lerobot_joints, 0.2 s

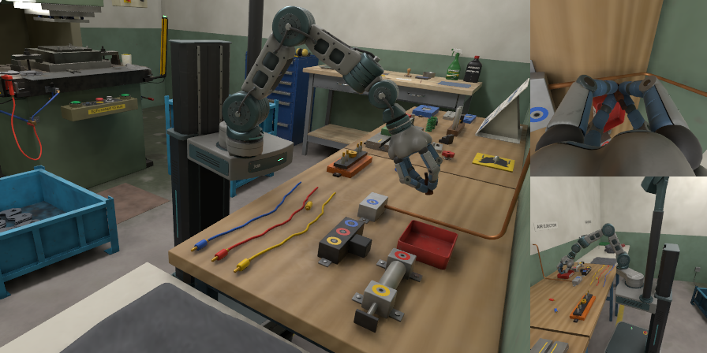R joints 33 -61 20 107 4 18 51, 674 128 113, 54 20 -82, 78 -48 40, 9, tips 0 -15 156, 13 0 155, 0 13 155, -15 0 156. Torso joints 577. Base. Camera 1023 -812 492, -66 65 -39, 68 73 5
{"j1.pos": 33.4, "j2.pos": -60.8, "j3.pos": 20.3, "j4.pos": 106.9, "j5.pos": 4.1, "j6.pos": 17.9, "j7.pos": 50.7, "grip.pos": 6, "thumb_x.pos": 0.0, "thumb_y.pos": -15.5, "thumb_z.pos": 156.2, "index_x.pos": 13.0, "index_y.pos": 0.0, "index_z.pos": 155.4, "middle_x.pos": 0.0, "middle_y.pos": 12.9, "middle_z.pos": 155.4, "ring_x.pos": -15.2, "ring_y.pos": 0.0, "ring_z.pos": 156.5, "t1.pos": 576.5, "forward.pos": 0.0, "left.pos": 0.0, "turn_left.pos": 0.0}

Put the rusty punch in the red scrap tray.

{"j1.pos": 31.7, "j2.pos": -50.7, "j3.pos": 26.2, "j4.pos": 95.2, "j5.pos": 0.5, "j6.pos": 30.8, "j7.pos": 47.4, "grip.pos": 0, "thumb_x.pos": 0.0, "thumb_y.pos": -5.8, "thumb_z.pos": 151.5, "index_x.pos": 1.0, "index_y.pos": -1.0, "index_z.pos": 149.4, "middle_x.pos": -1.0, "middle_y.pos": 1.1, "middle_z.pos": 149.4, "ring_x.pos": 1.8, "ring_y.pos": -1.0, "ring_z.pos": 146.5, "t1.pos": 576.5, "forward.pos": -0.1, "left.pos": 0.0, "turn_left.pos": 0.0}
